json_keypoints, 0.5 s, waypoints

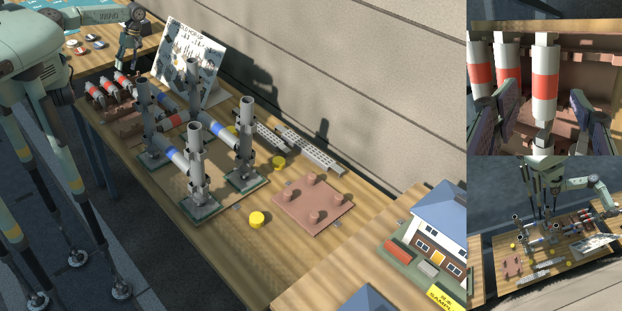R 703 189 814, -38 11 -92, 88 -27 -39, 59. Base. Camera -365 -1079 1770, 61 39 -69, 54 -84 0
{"arm": {"points": [748.1, 176.0, 924.0, 668.1, 199.5, 829.1, 737.9, 178.0, 798.1]}, "base": [0.0, 0.0, 0.000]}

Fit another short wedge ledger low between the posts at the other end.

{"arm": {"points": [727.3, 184.6, 866.8, 648.2, 210.3, 771.6, 717.7, 187.6, 740.8]}, "base": [-0.3, 0.0, 0.000]}
